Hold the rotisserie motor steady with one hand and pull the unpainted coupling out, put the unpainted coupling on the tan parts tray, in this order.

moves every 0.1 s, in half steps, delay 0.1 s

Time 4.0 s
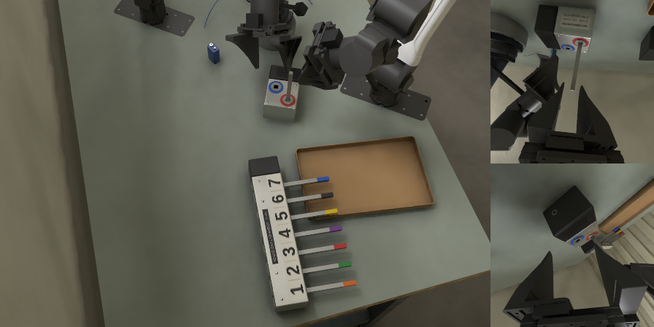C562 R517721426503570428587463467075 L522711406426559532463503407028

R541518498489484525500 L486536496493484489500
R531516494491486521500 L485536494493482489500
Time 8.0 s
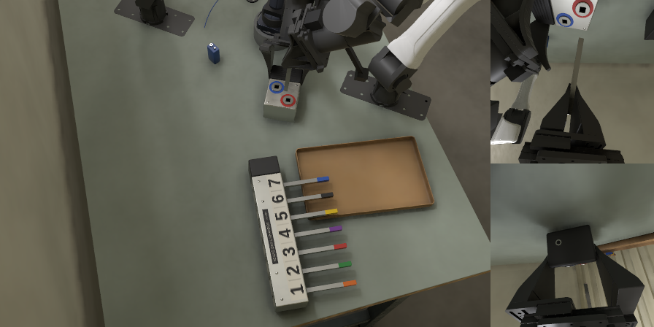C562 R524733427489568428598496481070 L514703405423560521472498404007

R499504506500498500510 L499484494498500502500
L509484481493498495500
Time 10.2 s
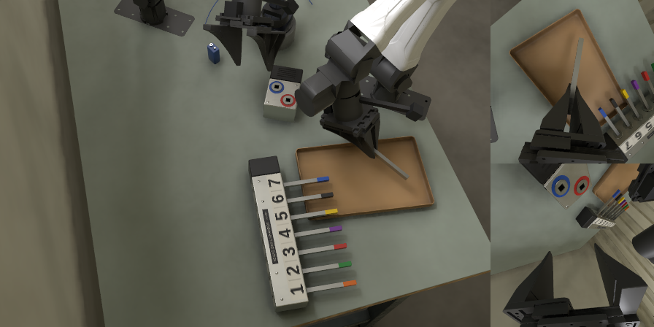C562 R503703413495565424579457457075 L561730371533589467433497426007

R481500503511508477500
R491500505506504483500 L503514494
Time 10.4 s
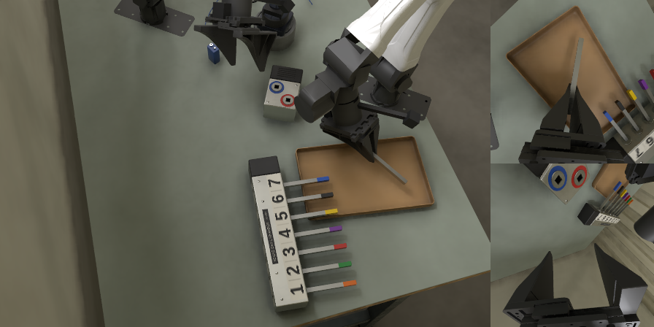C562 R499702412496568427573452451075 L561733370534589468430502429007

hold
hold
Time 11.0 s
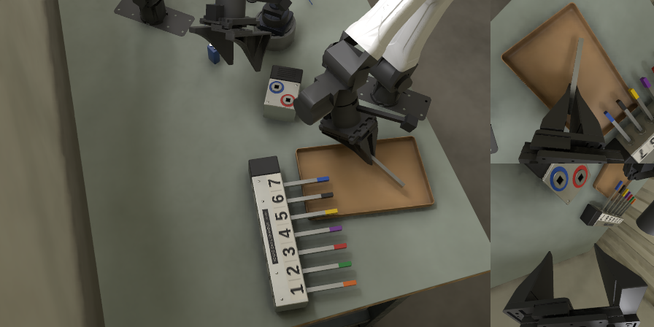C562 R499703413498570429571451450075 L560734369534589468429502430007

L534540489506508483500
L528538486504508484500
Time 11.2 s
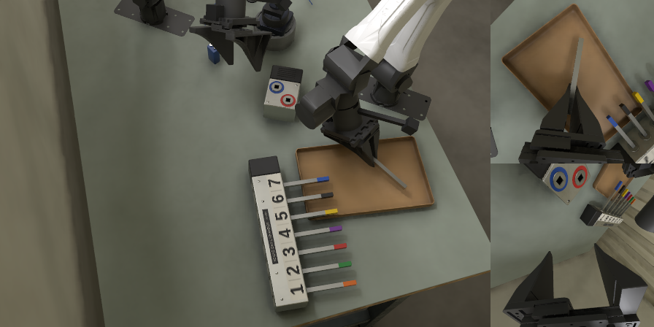C562 R499703413498570429571451450075 L562736369536588470429505430007

L523534483500508486500
L512526484
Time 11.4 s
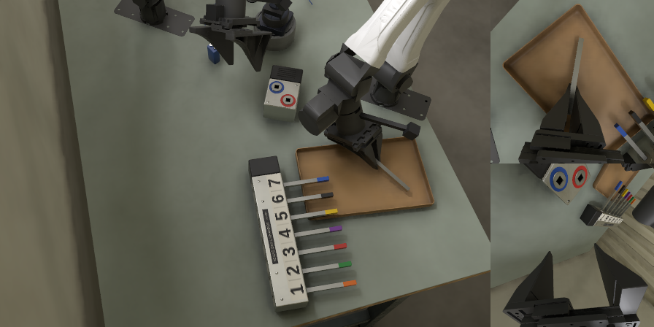C562 R499703413498570429571451450075 L565739369539588473428511431007

L508520485
L506514489
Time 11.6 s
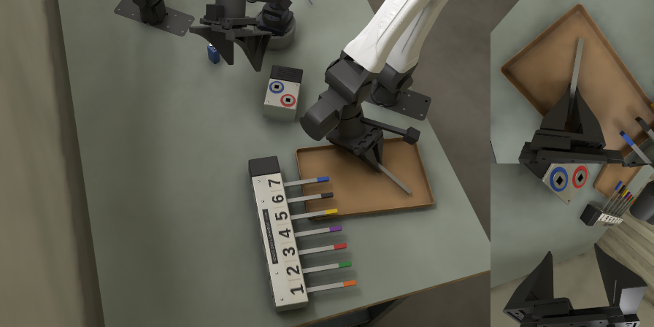C562 R499703413498570429571451450075 L565741369541587472428512432007

L505514493
L505514497500502498500
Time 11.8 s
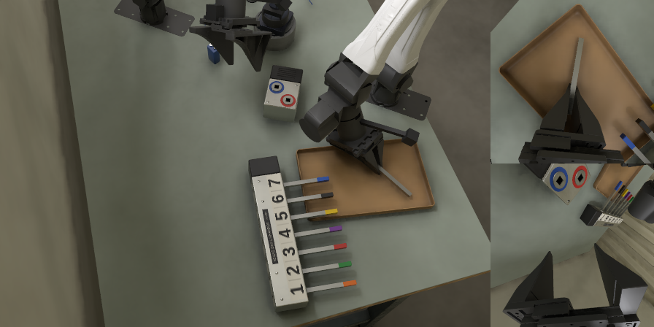C562 R499703413498570429571451450075 L565741368541586470427512433007

hold
hold
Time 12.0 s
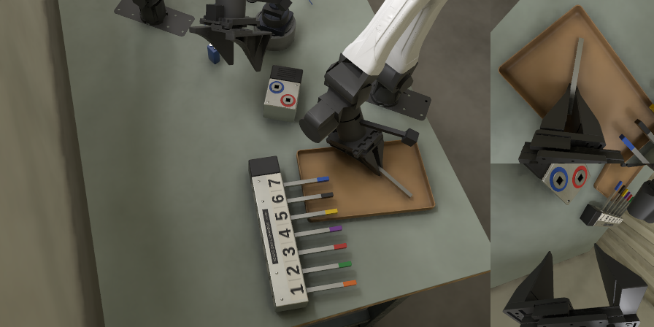C562 R499703413498570429571451450075 L565741367541586470427511433007

L504514501502500500525
L502508502
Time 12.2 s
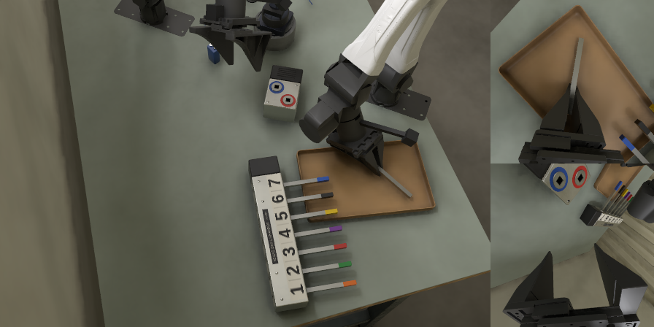C562 R499703413498570429571451450075 L565741367542586470427512433009

L497490506
L495466509
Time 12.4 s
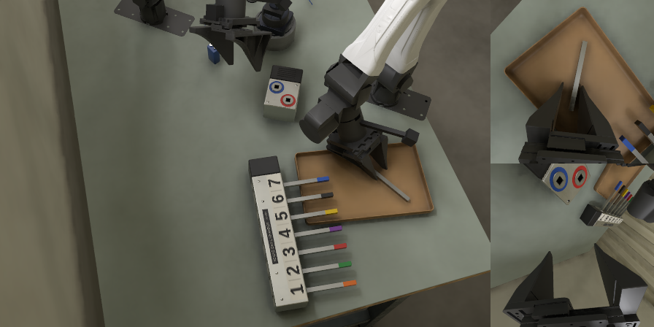C562 R499703413498570429571451450075 L566741367542585469427512433032

L488436514
L480406515502500502500
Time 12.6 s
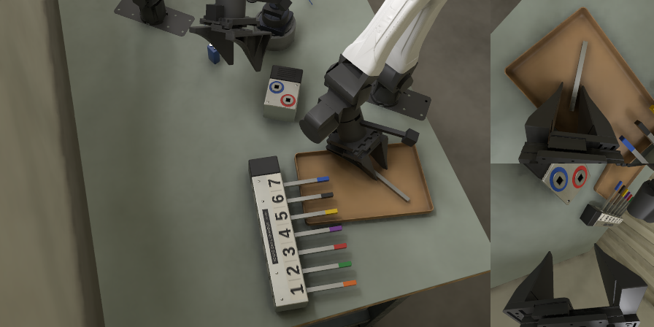C562 R499703413498570429571451450075 L566741367542585470427512433032

L469382518
L472374526
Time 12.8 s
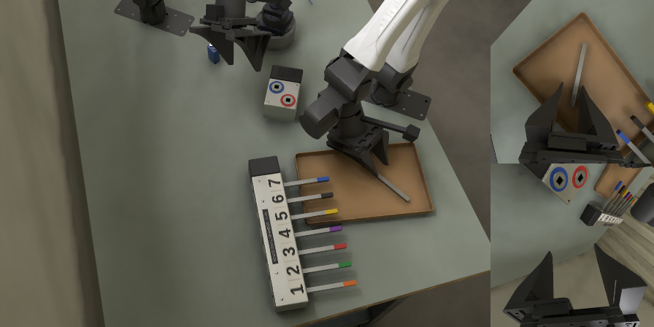C562 R499703413498570429571451450075 L564736368541586469426512433032

L483378534
L495388536
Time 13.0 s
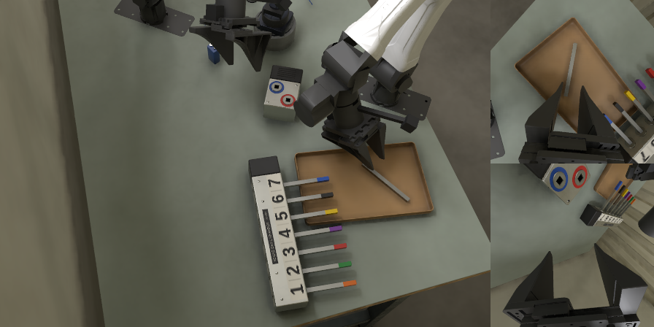C562 R499703413498570429571451450075 L561727367539586466425508434032

L503410535
L508430529
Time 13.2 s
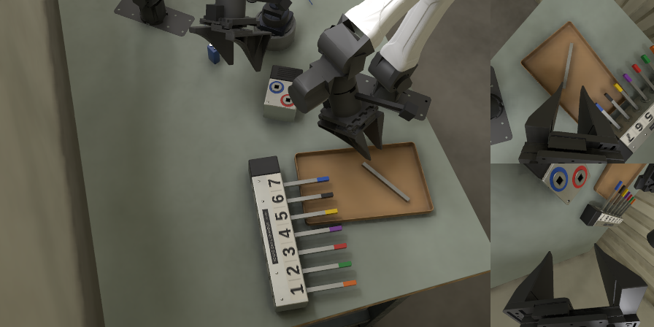C562 R499703413498570429571451450075 L558717369539586466425508435032

L509454525
hold
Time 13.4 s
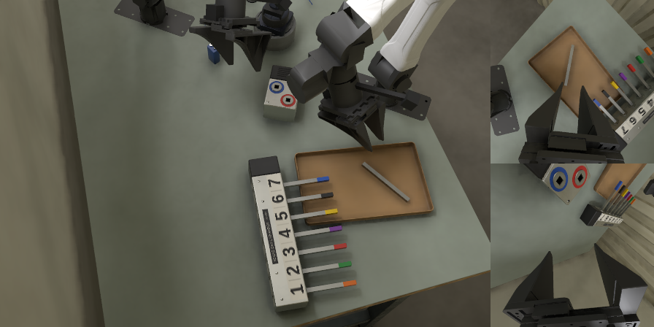C562 R499703413498570429571451450075 L558714370540586467425510434032

hold
hold
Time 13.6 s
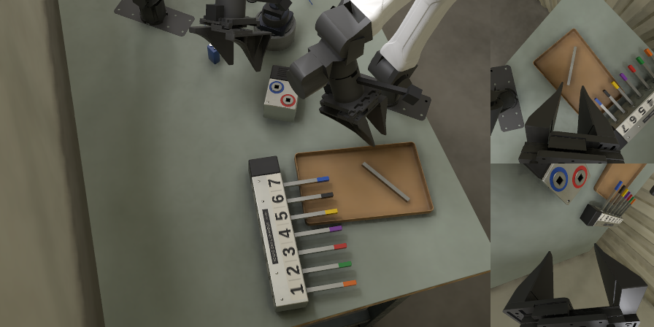C562 R499703413498570429571451450075 L559712371542585469426512434032

hold
hold
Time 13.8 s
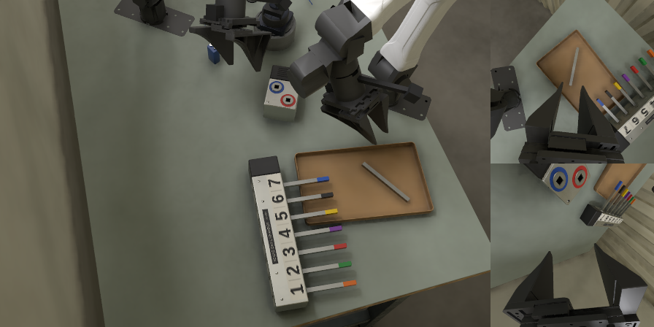C562 R499703413498570429571451450075 L560711372543585470426513434032

hold
hold
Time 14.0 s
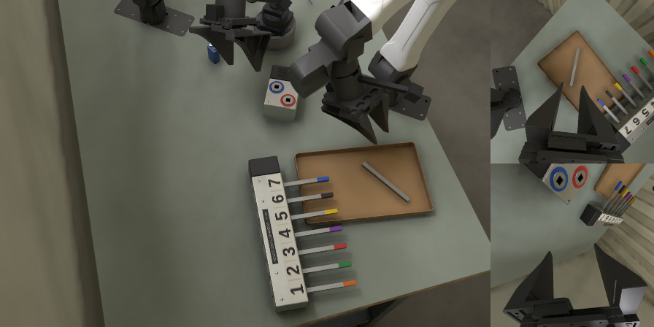C562 R499703413498570429571451450075 L560711372543585470427514433032

hold
hold
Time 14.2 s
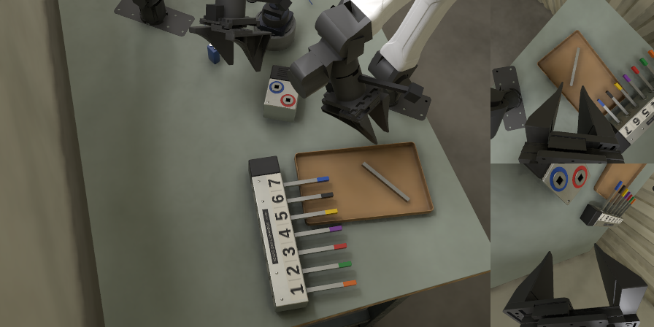C562 R499703413498570429571451450075 L560711372543585470427514433032

hold
hold
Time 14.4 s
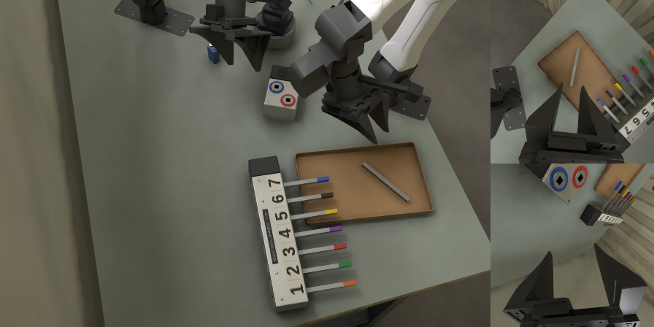C562 R499703413498570429571451450075 L560711372543585470427514433032

hold
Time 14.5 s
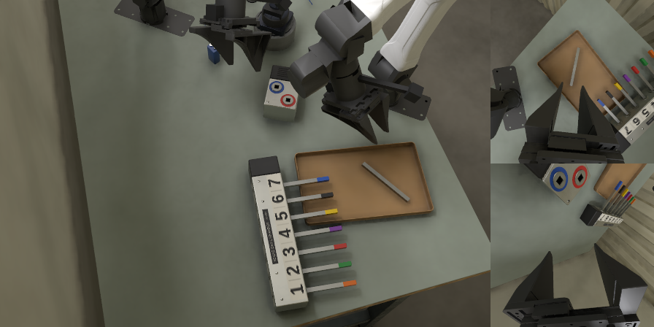C562 R499703413498570429571451450075 L560711372543585470427514433032

hold
hold
hold
hold
hold
hold
hold
hold
hold
hold
hold
hold
hold
hold
hold
hold
hold
hold
hold
hold
hold
hold
hold
hold
hold
hold
hold
hold
hold
hold
hold
hold
hold
hold
hold
hold
hold
hold
hold
hold
hold
hold
hold
hold
hold
hold
hold
hold
hold
hold
hold
hold
hold
hold
hold
hold
hold
hold
hold
hold
hold
hold
hold
hold
hold
hold
hold
L495494503
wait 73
done
